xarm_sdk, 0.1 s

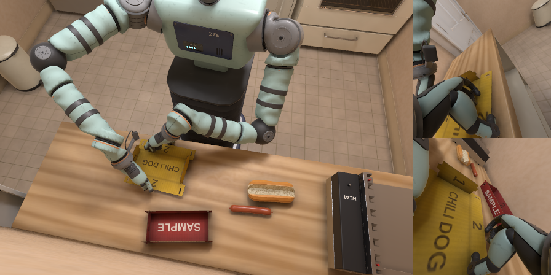R 539 -89 865, 2 2 -100, 57 82 3, 31, tips 13 11 90, 12 72 92, 5 37 63. L 404 -79 863, -2 2 -100, -58 81 3, 30, tips 16 -9 91, 13 -68 91, 5 -37 62. Camera 704 181 1703, -41 -12 -90, -27 96 -1
right.set_servo_cartesian([539.1, -89.1, 864.6, 178.5, 0.2, 145.1])
right.set_gripper_position(323)
right.move_thumb(12.8, 11.0, 90.4)
right.move_index(12.3, 71.6, 91.9)
right.move_middle(5.3, 36.9, 62.6)
left.set_servo_cartesian([403.9, -79.3, 863.3, 178.3, -0.1, -144.4])
left.set_gripper_position(321)
left.move_thumb(16.5, -9.2, 91.3)
left.move_index(13.3, -67.6, 91.2)
left.move_middle(5.3, -36.8, 62.4)

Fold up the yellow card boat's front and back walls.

right.set_servo_cartesian([535.1, -88.8, 871.0, 176.1, 0.0, 145.5])
right.set_gripper_position(288)
right.move_thumb(13.7, 10.8, 90.2)
right.move_index(13.3, 64.6, 90.9)
right.move_middle(5.3, 36.8, 62.6)
left.set_servo_cartesian([407.6, -78.6, 870.7, 176.3, 0.3, -144.4])
left.set_gripper_position(293)
left.move_thumb(11.5, -10.2, 91.3)
left.move_index(13.6, -67.0, 91.2)
left.move_middle(5.3, -36.7, 62.3)
